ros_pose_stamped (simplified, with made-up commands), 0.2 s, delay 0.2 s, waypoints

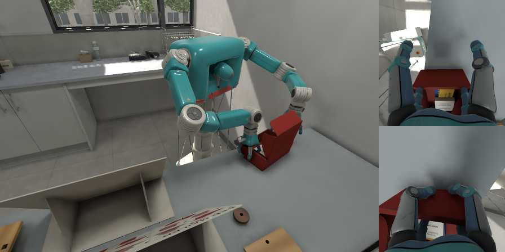R 434 -159 32, 17 -5 -98, -56 82 -14, 36, tips 0 -25 123, 25 0 123, 0 25 123, -25 0 123. L 499 103 81, 0 -3 -100, 81 58 -2, 126, tips 0 73 123, 73 0 123, 0 -73 123, -72 0 123. Base. Camera 676 -798 630, -59 57 -57, 69 72 0
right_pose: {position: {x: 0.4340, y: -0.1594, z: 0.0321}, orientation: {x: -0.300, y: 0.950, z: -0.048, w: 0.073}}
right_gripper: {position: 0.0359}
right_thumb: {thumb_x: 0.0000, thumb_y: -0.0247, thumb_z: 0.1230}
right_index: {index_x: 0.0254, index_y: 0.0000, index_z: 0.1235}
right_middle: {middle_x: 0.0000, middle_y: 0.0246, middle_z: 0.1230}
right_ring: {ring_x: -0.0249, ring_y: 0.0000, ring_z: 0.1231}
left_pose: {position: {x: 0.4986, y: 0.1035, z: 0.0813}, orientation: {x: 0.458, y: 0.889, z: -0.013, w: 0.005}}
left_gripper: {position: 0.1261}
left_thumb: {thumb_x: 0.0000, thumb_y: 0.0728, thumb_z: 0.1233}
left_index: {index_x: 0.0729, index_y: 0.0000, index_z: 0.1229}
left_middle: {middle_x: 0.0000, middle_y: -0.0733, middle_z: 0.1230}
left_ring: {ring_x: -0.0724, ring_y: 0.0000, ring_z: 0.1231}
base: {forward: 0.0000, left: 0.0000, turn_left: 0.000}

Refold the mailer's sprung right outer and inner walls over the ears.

right_pose: {position: {x: 0.4358, y: -0.1596, z: 0.0412}, orientation: {x: -0.298, y: 0.951, z: -0.045, w: 0.074}}
right_gripper: {position: 0.0451}
right_thumb: {thumb_x: 0.0000, thumb_y: -0.0295, thumb_z: 0.1230}
right_index: {index_x: 0.0296, index_y: 0.0000, index_z: 0.1235}
right_middle: {middle_x: 0.0000, middle_y: 0.0299, middle_z: 0.1230}
right_ring: {ring_x: -0.0295, ring_y: 0.0000, ring_z: 0.1231}
left_pose: {position: {x: 0.4983, y: 0.1073, z: 0.0688}, orientation: {x: 0.455, y: 0.891, z: 0.006, w: -0.001}}
left_gripper: {position: 0.1174}
left_thumb: {thumb_x: 0.0000, thumb_y: 0.0722, thumb_z: 0.1231}
left_index: {index_x: 0.0729, index_y: 0.0000, index_z: 0.1230}
left_middle: {middle_x: 0.0000, middle_y: -0.0598, middle_z: 0.1274}
left_ring: {ring_x: -0.0640, ring_y: 0.0000, ring_z: 0.1256}
base: {forward: 0.0004, left: 0.0000, turn_left: 0.000}
